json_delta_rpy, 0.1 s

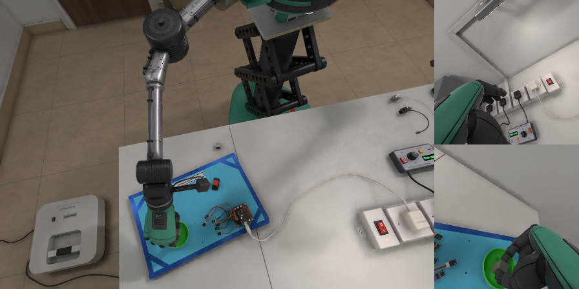R 567 -650 52, 1 0 -100, 91 -42 1, 6, tips 16 31 124, 16 60 126, 7 45 63, -10 43 56, -22 42 51. L 564 -20 342, 0 0 -100, -100 0 0, 96, tips 15 12 123, 21 -106 124, 4 -106 125, -13 -107 122, -28 -104 102. Base. Camera 665 -532 687, -42 12 -90, 37 93 -5

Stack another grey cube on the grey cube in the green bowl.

{"right": {"grip": 0.11, "thumb": {"thumb_x": 0.0, "thumb_y": -2.9, "thumb_z": 0.0}, "index": {"index_x": 0.1, "index_y": 3.1, "index_z": 0.0}, "middle": {"middle_x": 0.0, "middle_y": 0.0, "middle_z": 1.0}}}
